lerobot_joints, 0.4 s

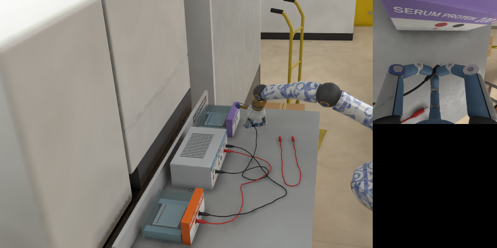R joints -11 55 -44 67 19 48 99, 689 -225 49, 23 -42 -88, -55 -80 23, 10, tips 0 -14 132, 10 6 131, -12 7 132. Torso joints 509. Base. Camera 363 1725 1109, 28 -84 -47, -96 -28 -7
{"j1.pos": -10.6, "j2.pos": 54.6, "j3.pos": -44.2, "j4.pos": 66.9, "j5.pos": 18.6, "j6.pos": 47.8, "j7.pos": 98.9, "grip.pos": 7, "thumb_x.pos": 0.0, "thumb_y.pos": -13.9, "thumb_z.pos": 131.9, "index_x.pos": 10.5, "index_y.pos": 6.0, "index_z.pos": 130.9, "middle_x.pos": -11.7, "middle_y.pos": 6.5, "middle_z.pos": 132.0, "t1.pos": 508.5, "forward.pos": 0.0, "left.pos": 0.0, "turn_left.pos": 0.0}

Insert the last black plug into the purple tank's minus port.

{"j1.pos": -1.7, "j2.pos": 45.3, "j3.pos": -31.0, "j4.pos": 79.3, "j5.pos": 18.9, "j6.pos": 28.8, "j7.pos": 69.9, "grip.pos": 0, "thumb_x.pos": 0.0, "thumb_y.pos": -5.4, "thumb_z.pos": 125.9, "index_x.pos": 8.0, "index_y.pos": 4.5, "index_z.pos": 131.0, "middle_x.pos": -1.2, "middle_y.pos": -3.0, "middle_z.pos": 122.5, "t1.pos": 508.5, "forward.pos": 0.2, "left.pos": 0.0, "turn_left.pos": 0.0}
